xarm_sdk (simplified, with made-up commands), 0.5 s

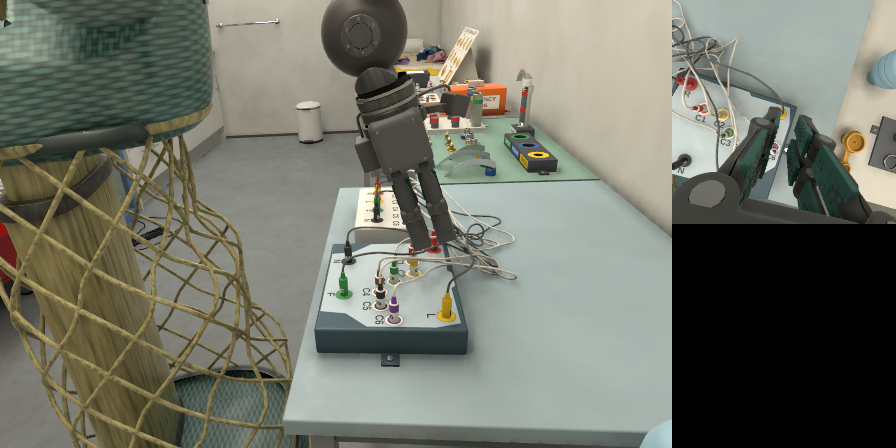R 458 -425 178, 29 -7 -95, -21 -98 1, 19. Base. Camera 290 -896 424, 10 90 -43, 99 -15 -7
arm.set_servo_cartesian([458.0, -425.4, 177.7, 179.7, -17.5, -11.9])
arm.set_gripper_position(146)
base.move(0.0, 0.0, 0.0)

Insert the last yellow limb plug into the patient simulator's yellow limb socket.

arm.set_servo_cartesian([458.9, -425.2, 195.6, 179.4, -16.8, -11.4])
base.move(-0.1, 0.0, 0.0)
